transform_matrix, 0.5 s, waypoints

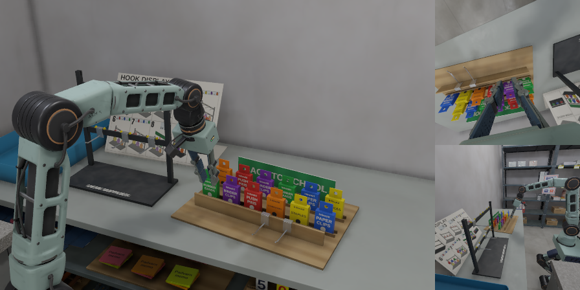R 549 -96 156, 35 -3 -94, 5 100 -1, 24. Base. Camera -437 -622 780, 81 41 -43, 45 -89 -1
matrix: -0.936 0.046 0.348 0.549 0.039 0.999 -0.028 -0.096 -0.349 -0.012 -0.937 0.156; gripper: 0.024
base: 0.000 0.000 0.000

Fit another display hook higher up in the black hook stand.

matrix: -0.862 0.066 0.502 0.536 0.057 0.998 -0.033 -0.245 -0.503 0.000 -0.864 0.065
